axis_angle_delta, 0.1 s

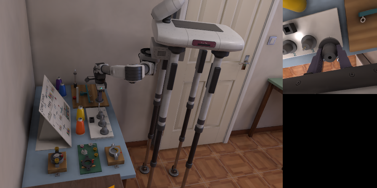R 551 52 122, 0 0 -100, 25 -97 0, 33. Base. Camera 409 1511 998, -8 -87 -49, -99 3 11

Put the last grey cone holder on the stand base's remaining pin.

position: 0.1 -0.2 -0.7; gripper: 0.0
base: 0.0 0.0 0.0
